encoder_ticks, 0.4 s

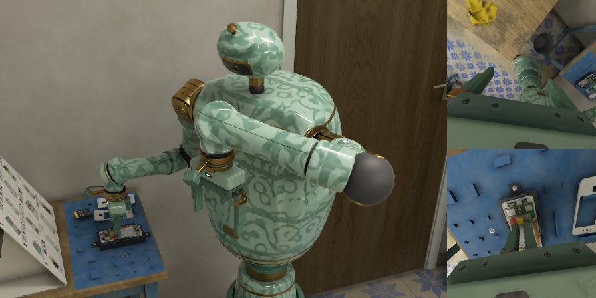R joints -21 25 20 125 73 -124 69, 252 -410 45, 5 -3 -100, -45 -89 0, 11. L joints 126 47 -91 118 -104 121 -148, 368 184 436, 0 0 -100, 0 -100 0, 110. Torso joints 356. Base. Camera 1017 880 1074, -62 -64 -45, -72 69 -1
1807,2335,2280,3467,2883,640,2829,11,3476,2579,1011,3396,868,3427,364,110,356,0,0,2048

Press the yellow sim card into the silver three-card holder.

1811,2322,2284,3462,2872,642,2813,26,3476,2579,1011,3395,868,3427,364,110,356,0,0,2048
